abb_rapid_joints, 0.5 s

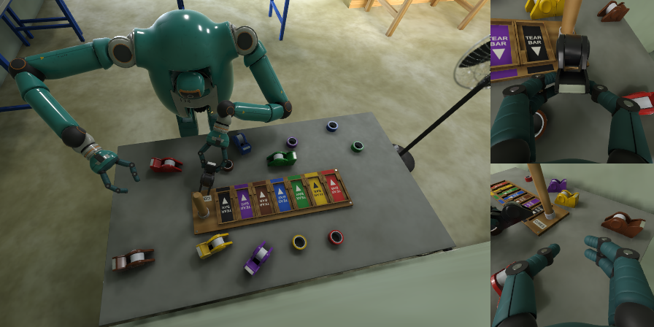R joints 39 92 -43 116 109 -15 64, 507 -268 137, 63 60 -50, 69 -73 -1, 37, tips 0 -28 146, 12 26 146, -12 27 147. L joints 45 36 -44 131 20 -80 149, 455 24 83, 66 -40 -64, -34 -91 22, 38, tips 0 27 145, 12 -28 146, -12 -28 146. Torso joints 472. Base. Camera 915 56 879, -49 12 -87, 19 98 3
T_ROB_R: MoveAbsJ [38.7,92.1,-42.6,116.3,109.4,-14.7,63.8], vmax, fine, tool0;
T_ROB_R: g_MoveTo 36.8;
T_ROB_R: Set_thumb [0.0,-27.6,145.7];
T_ROB_R: Set_index [11.5,26.0,146.5];
T_ROB_R: Set_middle [-11.5,26.6,146.9];
T_ROB_L: MoveAbsJ [44.7,35.7,-43.7,130.6,20.3,-79.9,149.3], vmax, fine, tool0;
T_ROB_L: g_MoveTo 38.4;
T_ROB_L: Set_thumb [0.0,27.4,144.7];
T_ROB_L: Set_index [11.5,-28.2,146.1];
T_ROB_L: Set_middle [-11.5,-28.0,146.1];
Set_torso [471.6];
Set_base [0.0,0.0,0.0];

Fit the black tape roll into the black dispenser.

T_ROB_R: MoveAbsJ [38.6,91.9,-42.7,116.1,109.4,-14.7,63.6], vmax, fine, tool0;
T_ROB_R: g_MoveTo 37.1;
T_ROB_R: Set_thumb [0.0,-27.5,145.8];
T_ROB_R: Set_index [11.5,25.8,146.2];
T_ROB_R: Set_middle [-11.5,27.0,147.0];
T_ROB_L: MoveAbsJ [57.6,33.6,-40.8,117.3,24.6,-92.7,152.1], vmax, fine, tool0;
T_ROB_L: g_MoveTo 23.6;
T_ROB_L: Set_thumb [0.0,3.6,136.6];
T_ROB_L: Set_index [11.5,-8.4,140.2];
T_ROB_L: Set_middle [-11.5,-9.0,141.0];
Set_torso [472.4];
Set_base [0.0,-0.1,0.0];
